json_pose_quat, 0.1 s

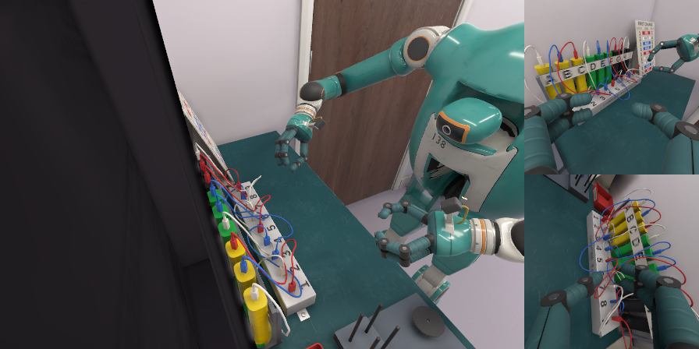R 484 -230 178, 68 53 -51, 66 -15 73, 24, tips 0 -21 145, 12 21 146, -12 20 146. L 459 56 200, 59 -75 -28, -79 -62 0, 49, tips 0 34 131, 12 -32 132, -12 -32 132. Base. Camera 808 253 633, -34 -68 -65, -88 47 -4
{"right": {"position": [0.484, -0.230, 0.178], "rotation": [0.088, 0.579, 0.647, 0.489], "gripper": 0.024, "thumb": [0.000, -0.021, 0.145], "index": [0.012, 0.021, 0.146], "middle": [-0.012, 0.020, 0.146]}, "left": {"position": [0.459, 0.056, 0.200], "rotation": [0.261, 0.718, -0.351, 0.541], "gripper": 0.049, "thumb": [0.000, 0.034, 0.131], "index": [0.012, -0.032, 0.132], "middle": [-0.012, -0.032, 0.132]}, "base": [0.000, 0.000, 0.000]}

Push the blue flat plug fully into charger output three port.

{"right": {"position": [0.499, -0.198, 0.170], "rotation": [0.147, 0.533, 0.715, 0.428], "gripper": 0.028, "thumb": [0.000, -0.023, 0.145], "index": [0.012, 0.022, 0.146], "middle": [-0.012, 0.021, 0.147]}, "left": {"position": [0.461, 0.066, 0.200], "thumb": [0.000, 0.033, 0.130], "index": [0.012, -0.033, 0.131], "middle": [-0.012, -0.032, 0.131]}}
